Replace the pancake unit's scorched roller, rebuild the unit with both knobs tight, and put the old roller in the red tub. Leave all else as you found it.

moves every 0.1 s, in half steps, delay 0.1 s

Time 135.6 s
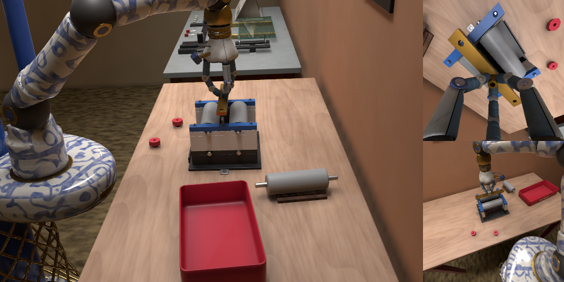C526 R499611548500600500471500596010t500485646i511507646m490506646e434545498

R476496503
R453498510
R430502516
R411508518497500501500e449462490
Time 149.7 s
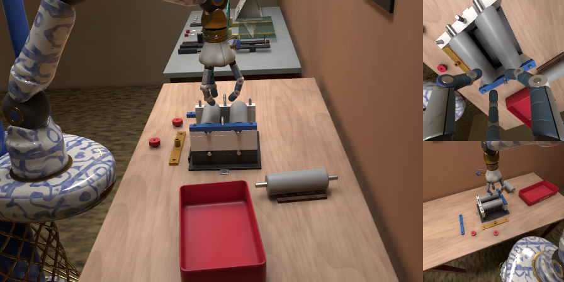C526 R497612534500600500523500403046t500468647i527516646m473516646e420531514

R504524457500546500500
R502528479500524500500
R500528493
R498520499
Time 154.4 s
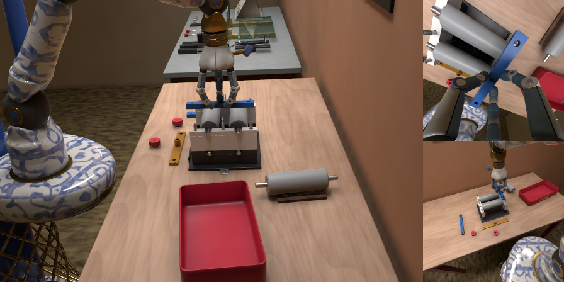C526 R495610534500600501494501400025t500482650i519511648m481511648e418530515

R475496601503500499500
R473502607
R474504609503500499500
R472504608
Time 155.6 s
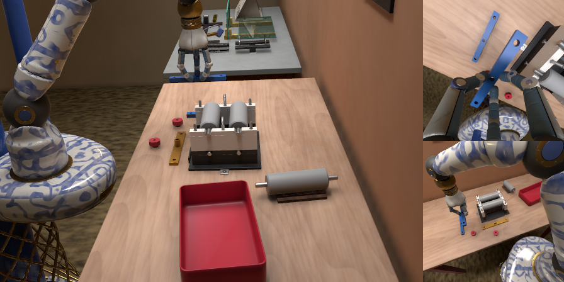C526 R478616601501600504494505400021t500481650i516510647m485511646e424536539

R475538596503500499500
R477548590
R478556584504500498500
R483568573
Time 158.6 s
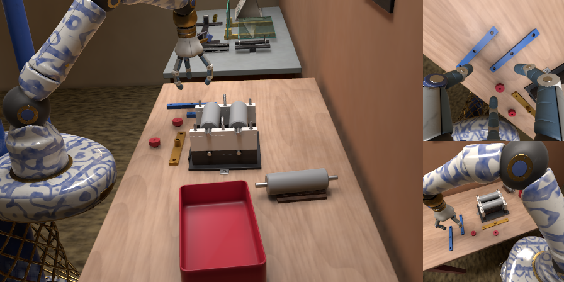C526 R476623610502600506534505406083t500451647i542525647m456525647e429540542

R528468392496442499500
R528474392496442499500
R528478392496442499500
R526480391496440499500e489486437
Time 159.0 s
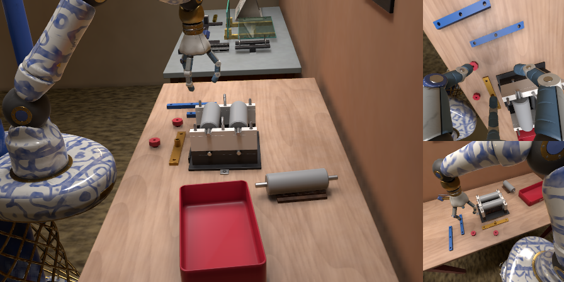C526 R482617587501600504569502428082t500451647i542524646m457525647e426535528

R528480389496440499500e490490438
R528482389496440499500e490494443
R528486392496440499500e491496448
R528492396496444499500e494500451
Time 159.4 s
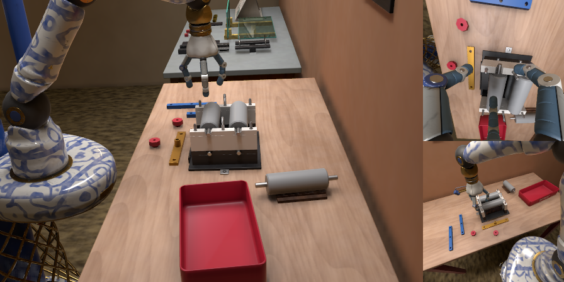C526 R488613564500600502594501465082t500451647i542524646m457525647e423533516

R522504412496452499500
R516518432496462499500
R510524459497476501500
R507526478499488502500
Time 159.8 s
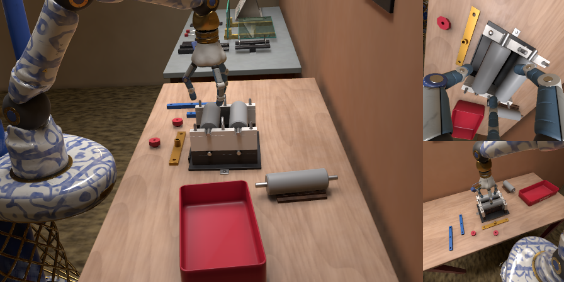C526 R492616549500600501600500492082t500451647i542524646m457525647e423534509

R503520492
R499510497
hold
hold
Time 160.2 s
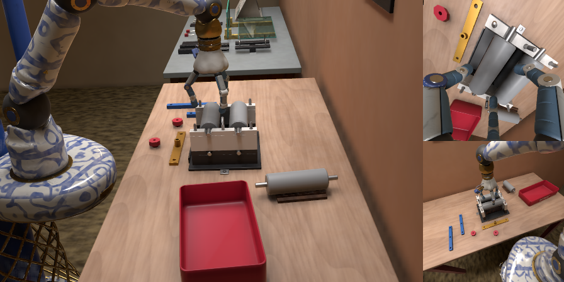C526 R492618548500600500600500494082t500451647i542524646m457525647e424534508

hold
R500510500
R500524500
R501540498
R501552498498498499500
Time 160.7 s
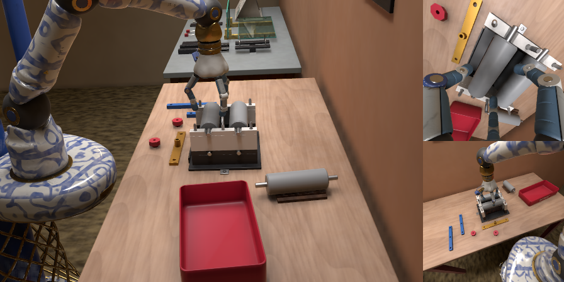C526 R492623548499600500600501494082t500451647i542524646m457525647e426535508

R499546497
R500530500
R499516502
hold
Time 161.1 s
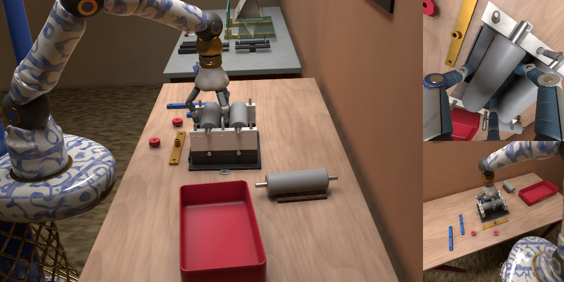C526 R492630548500600500600500494082t500451647i542524646m457525647e428537508

hold
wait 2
Rt500512500i492495500m509495500
Rt500517501i490494500m510494500
Rt500517501
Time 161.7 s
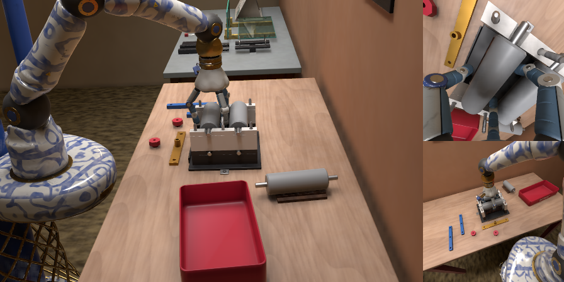C526 R492631548500600500600500494072t500457647i539522646m461522647e428537508

Rt500517499i494496500m506497499
R501500498t500520497i491494500m508495499
Ri489491499m511492498
Ri489488498m513489497
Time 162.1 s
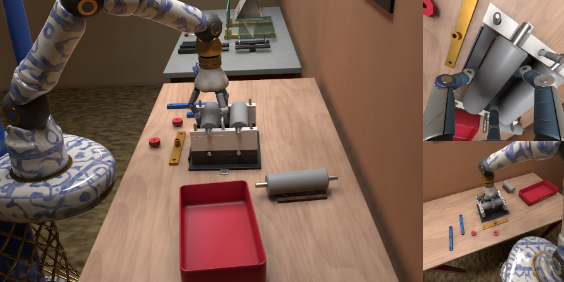C526 R491630548500600500600500494065t500462649i536523647m465523647e428537508

Ri488486496m513486496
Ri488484496m512485496
hold
R501500498500500500500
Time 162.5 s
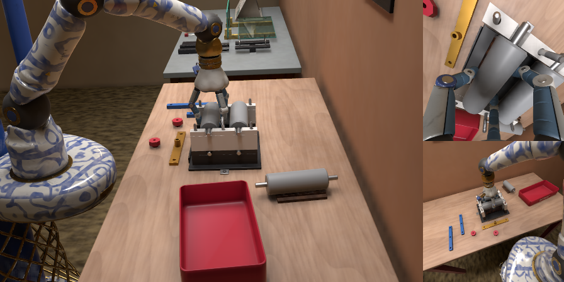C526 R492630548500600500600500494063t500461650i535521647m466521647e428537508

hold
R500500500
R500490500
R500478500
R500462500
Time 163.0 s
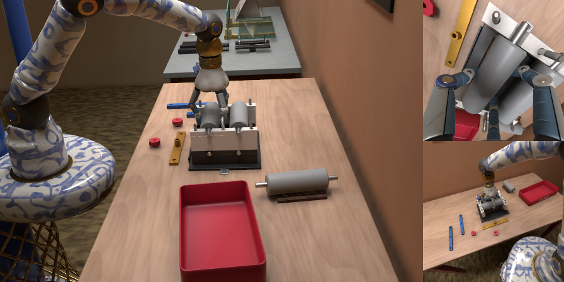C526 R492629547500600500600500494063t500461650i535520647m466520647e427536508

R500454500
R500458500
R500468500
R498482499
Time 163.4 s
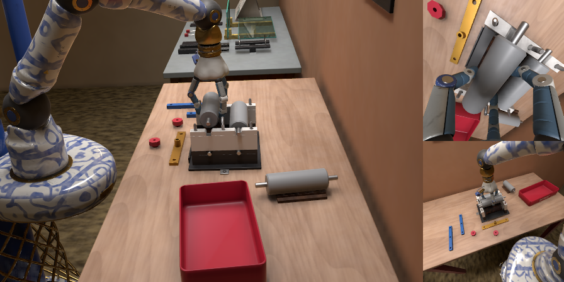C526 R492621548500600500600500494063t500461650i535520647m466520647e424534509

R500490500
Re503502492
R500498500
hold
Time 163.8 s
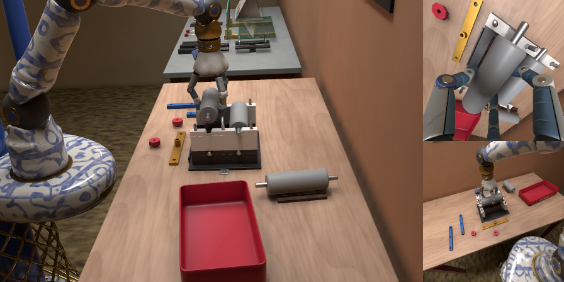C526 R492619548500600500600500494063t500461650i535520647m466520647e424534508

hold
hold
hold
R499486497
R494474491
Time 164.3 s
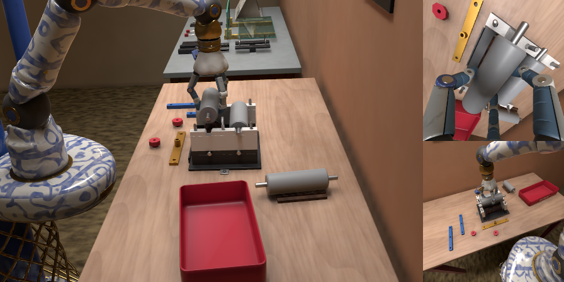C526 R492619548500600500600500494063t500461650i535520647m466520647e424534508

R480462472
R465460451
R449472428
R438490412
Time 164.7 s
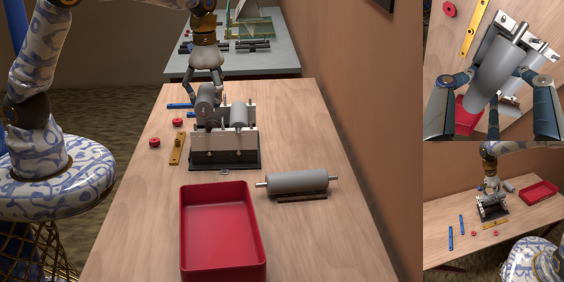C526 R487612540501600500600499494063t500461650i535520647m466520647e413528506

R435506407
R433516406
R435524407
R438530409
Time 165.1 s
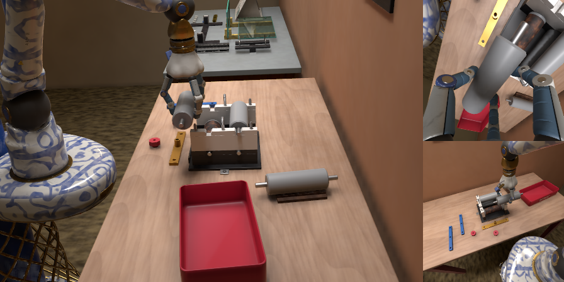C526 R473614521501600500600499494063t500461650i535520647m466520647e396522509

R440540413
R445552420
R451566432
R459578442
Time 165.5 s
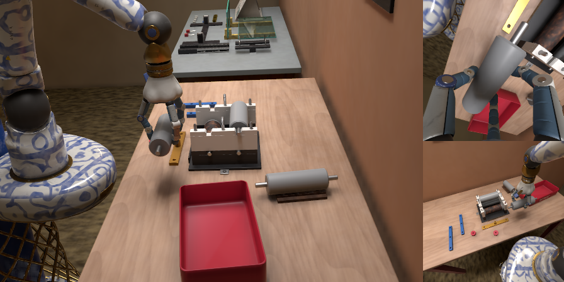C526 R461624503501600500600499494063t500461650i535520647m466520647e391521511

R471586457e522514441
R480590472e532520433
R492574487
R498556496
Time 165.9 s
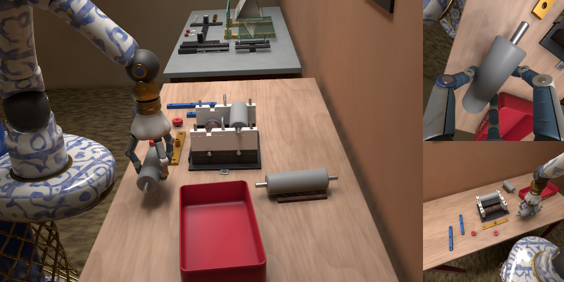C526 R455642495500600501600500494063t500461650i535520647m466520647e397524499

R500536500
R500522500
R499510502
hold
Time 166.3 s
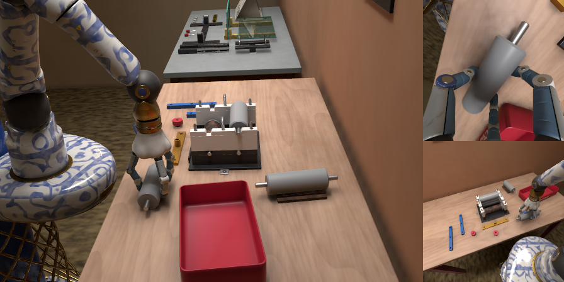C526 R455649495500600500600500494063t500461650i535520647m466520647e400526495

hold
Rt500510498i499499500m501499500
R500502500t500499500i500500501m501500500
Ri501500500m499500500
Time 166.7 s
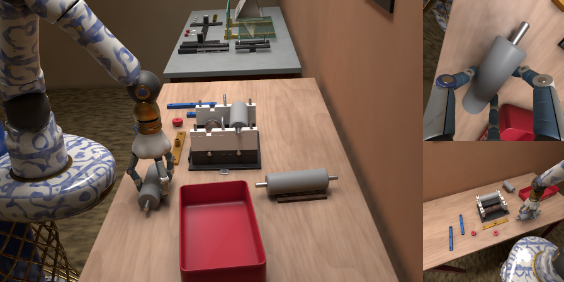C526 R455649495500600500600500494065t500461650i536522648m465522647e400526495

Rt500498500i501499500m499499500
Rt500498500i502500500m498500500
R500498500t500498500i503501500m497501500
R500488500t500491498i507504500m493504500
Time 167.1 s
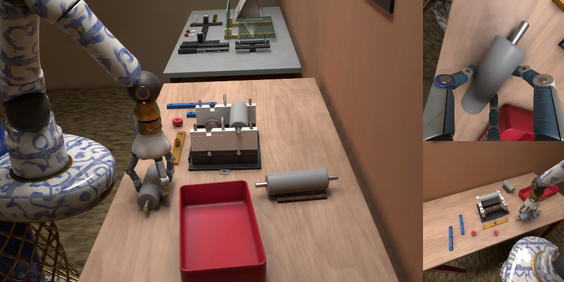C526 R455649495500600500600500494069t500457650i537522648m464522647e400526495

R500474500t500490497i510506499m489506500
R500450500t500494497i507504499m492504499
R502426501t500499498i502501499m497501499
R511408509t500502500i498499500m501499500
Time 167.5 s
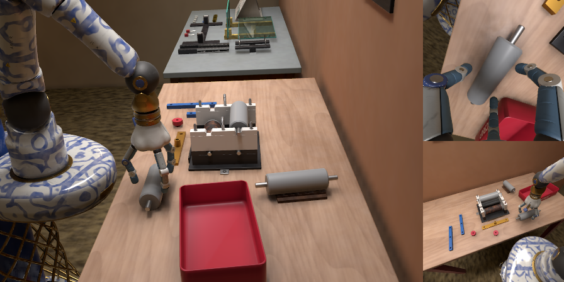C526 R455639495500600500600500494087t500449647i545526647m455526646e394523502

R522404521i498498500m503498500
R540412538t500501500
R554426552i499499500
R568442564
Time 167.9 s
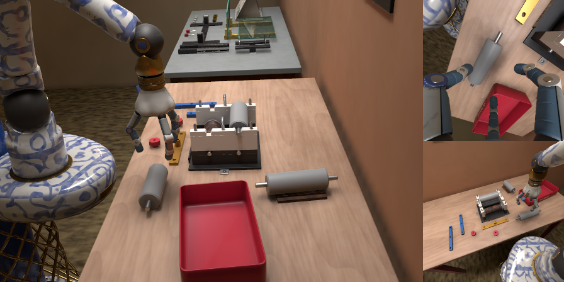C526 R463621502500600500600500494083t500451647i543525647m457525647e391521510

R575458568
R580470572
R579478573e573530462
R579484573
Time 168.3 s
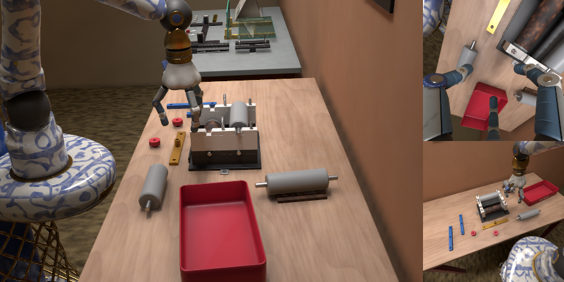C526 R479614517499600500600501494082t500451647i543525647m458525647e403525503

R580490574
R580494574
R579496573
R577500572
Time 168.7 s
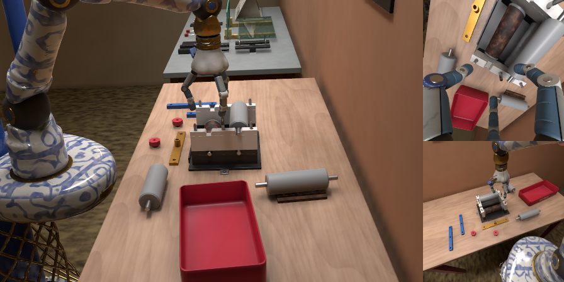C526 R496612532499600500600501494082t500451647i543525647m458525647e422534503

R575508568
R562514558
R548520544
R530522527
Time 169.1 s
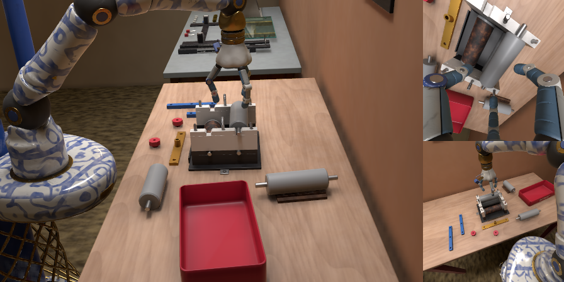C526 R509615545499600500600501494082t500451647i543525647m458525647e436544510

R516522515501502498500
R507514504
R500508500
hold
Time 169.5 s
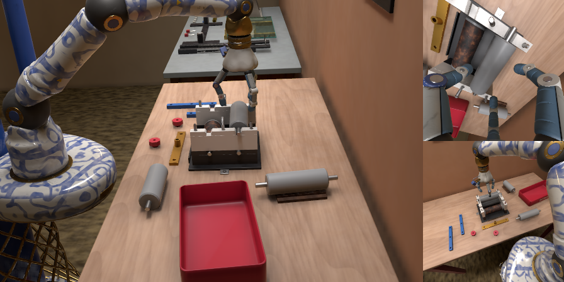C526 R511618547499600500600501493082t500451647i543525647m458525647e439546511

hold
hold
hold
R503508499
R504522498500498500500
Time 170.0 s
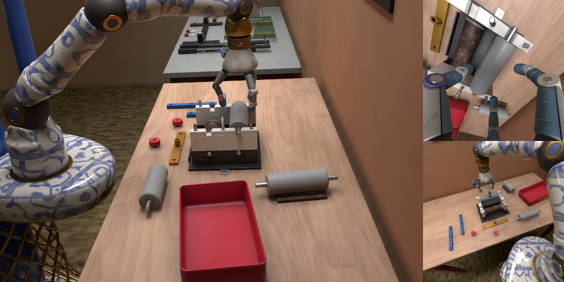C526 R511619547500600500600500493082t500451647i543525647m458525647e439546511

R504540498e511512491
R501550498e512514489
R500546500e510512492
R500532500e505508496
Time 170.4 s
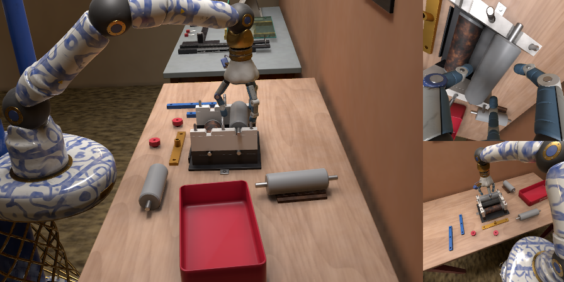C526 R512628546500600500600500494082t500451647i543525647m458525647e441549509

R500514500e501504498
hold
hold
hold
Rt500518501i490494500m510494500
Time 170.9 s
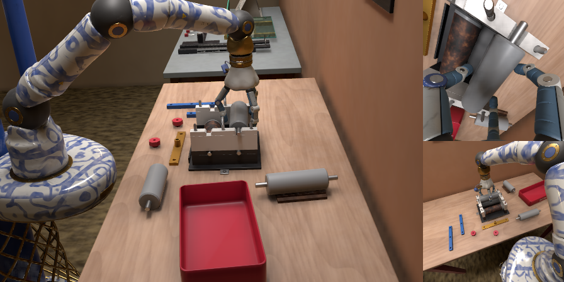C526 R512630546500600500600500494082t500451647i543525647m458525647e441550509

Rt500517501
Rt500517500
R501500498t500520497i494496499m505497500
Ri490494498m507495499
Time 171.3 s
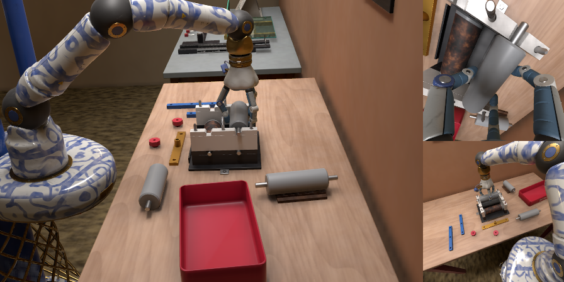C526 R511630547500600500600500494066t500460649i536522647m464521647e441549509

Ri487491498m510492499
Ri486488497m512489498
Ri487487496m512487497
Ri487486496m512485496
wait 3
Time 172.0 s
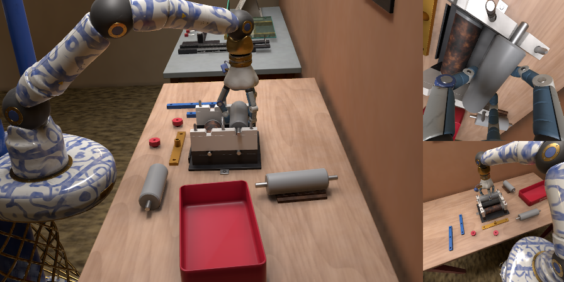C526 R511630546500600500600500494063t500460650i535520647m466520647e441549509

R501492498
R501480498
R502462501
R500452500
R500456500
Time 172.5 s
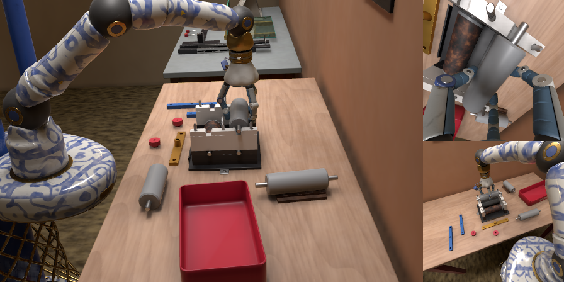C526 R512625546500600500600500494063t500460650i534520647m466520647e440548510

R500468500
R500482500
R500490500
R500494500
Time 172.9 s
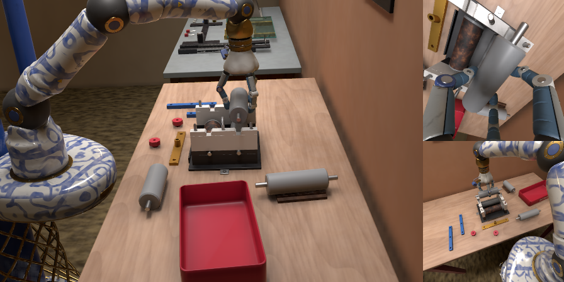C526 R512619546500600500600500494063t500460650i534520647m466520647e439547511

hold
hold
R498488499
R496474495
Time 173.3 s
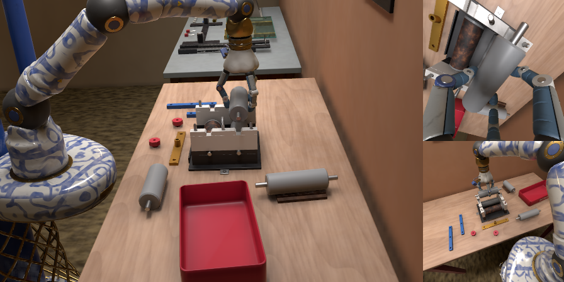C526 R512618546500600500600500494063t500460650i534520647m466520647e439547511

R489456481
R481446464
R468450436
R458466415e444462454
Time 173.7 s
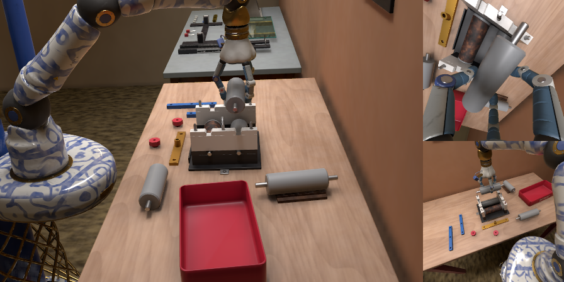C526 R508609539500600500600500494063t500460650i534520647m466520647e433541507

R452484402e436464451
R451498400e437466458
R449506402e438470464
R449512402e442476469
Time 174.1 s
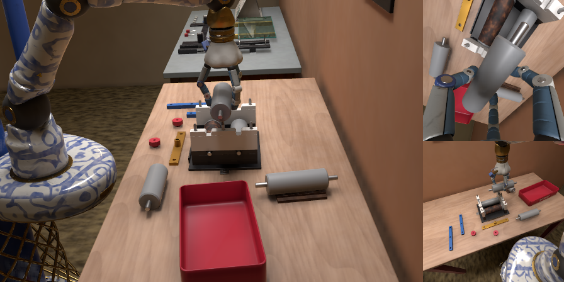C526 R498607519500600500600500494063t500460650i534520647m466520647e419533498

R451518400497500501500e444480475
R451520403
R451522403
R451526403
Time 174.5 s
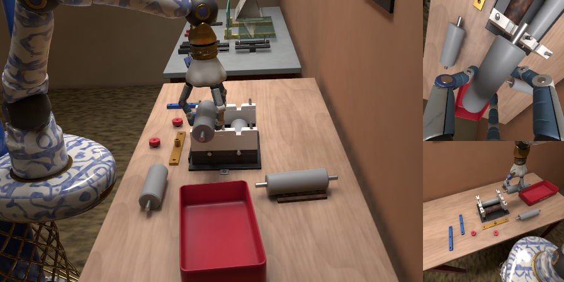C526 R487612498501600500600499494063t500460650i534520647m466520647e408530494

R452526406
R453528404
R453528404e471502471
R452530406
